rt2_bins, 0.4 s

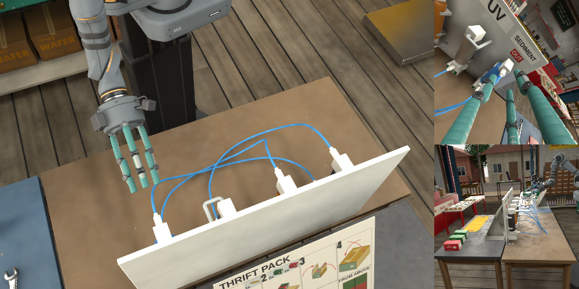R 555 -335 330, 90 -16 -40, 39 -6 92, 50. Base. Camera 987 -415 1201, -42 28 -86, 53 85 1

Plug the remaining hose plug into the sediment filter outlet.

0 83 135 138 136 172 130 156 128 128 128
